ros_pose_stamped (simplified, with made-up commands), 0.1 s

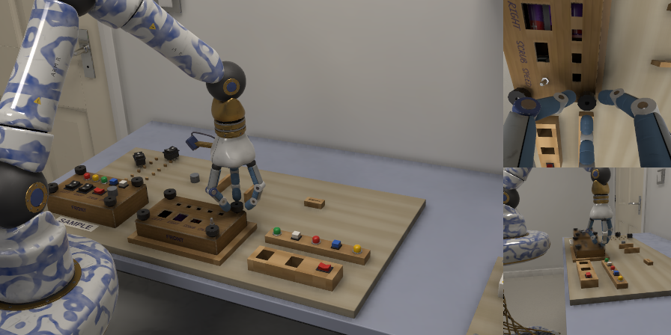R 451 -168 93, 0 0 -100, 89 -46 1, 35, tips 0 -25 146, 22 13 146, -22 12 147. Base. Camera -592 -832 766, 77 46 -44, 48 -87 -7
pose: {position: {x: 0.4507, y: -0.1682, z: 0.0928}, orientation: {x: 0.854, y: 0.520, z: 0.001, w: 0.002}}
gripper: {position: 0.0345}
thumb: {thumb_x: 0.0000, thumb_y: -0.0253, thumb_z: 0.1463}
index: {index_x: 0.0218, index_y: 0.0126, index_z: 0.1464}
middle: {middle_x: -0.0222, middle_y: 0.0123, middle_z: 0.1467}
base: {forward: 0.0000, left: 0.0000, turn_left: 0.000}

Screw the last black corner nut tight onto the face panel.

pose: {position: {x: 0.4508, y: -0.1682, z: 0.0936}, orientation: {x: 0.703, y: 0.711, z: 0.002, w: 0.002}}
gripper: {position: 0.0344}
thumb: {thumb_x: 0.0000, thumb_y: -0.0254, thumb_z: 0.1463}
index: {index_x: 0.0217, index_y: 0.0122, index_z: 0.1467}
middle: {middle_x: -0.0222, middle_y: 0.0124, middle_z: 0.1466}
